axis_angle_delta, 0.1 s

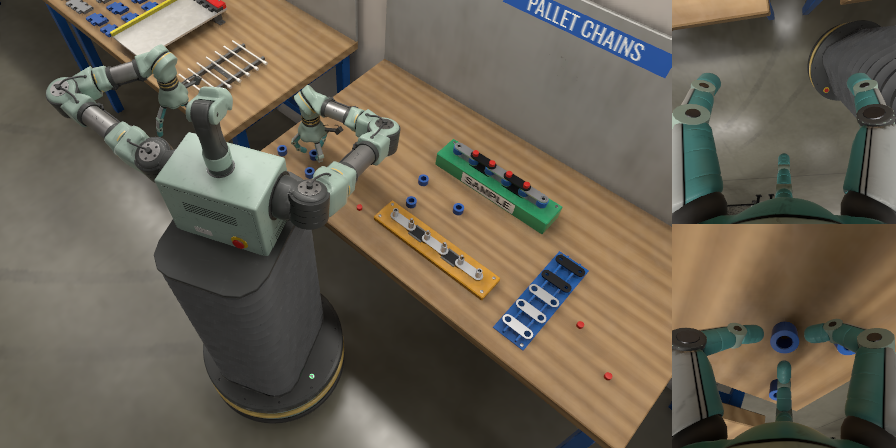R 475 -27 844, -1 0 -100, -96 28 1, 50, tips 0 -33 134, 28 16 133, -28 17 134. L 331 361 1009, 0 0 -100, 0 -100 0, 142, tips 0 82 147, 71 -41 147, -71 -41 147. Base. Camera -678 -608 2294, 51 23 -83, 36 -93 -4

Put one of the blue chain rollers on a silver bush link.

right position: -0.1 0.0 -1.6; rotation: 0.49 -0.87 0.00 0.2; gripper: 4.3; thumb: 0.0 0.0 -0.1; index: -0.4 -0.3 -0.1; middle: 0.4 -0.3 -0.1
left position: 0.0 0.0 0.0
base: 0.0 0.0 0.0
